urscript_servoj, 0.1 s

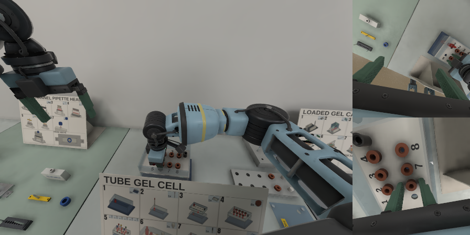R joints 104 13 -93 96 -95 87 9, 439 0 959, 1 -1 -100, -96 28 -1, 32. L joints 123 42 -74 95 -76 115 -123, 470 239 1213, 0 0 -100, 0 -100 0, 110. Torso joints 471. Base. Camera 156 -14 1405, 79 -13 -60, -17 -99 0
servoj([1.8163, 0.2278, -1.6217, 1.6683, -1.6521, 1.5209, 0.1541]) # right
rq_move(182) # right
servoj([2.1381, 0.7381, -1.2874, 1.6497, -1.3273, 1.9989, -2.1488]) # left
rq_move(0) # left
set_torso([0.471])
set_base([0.000, 0.000, 0.0000])

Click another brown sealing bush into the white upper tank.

servoj([1.8513, 0.2399, -1.5924, 1.6874, -1.6163, 1.5544, 0.1574]) # right
servoj([2.1384, 0.7380, -1.2874, 1.6505, -1.3270, 1.9989, -2.1478]) # left
set_base([0.000, 0.000, 0.0001])
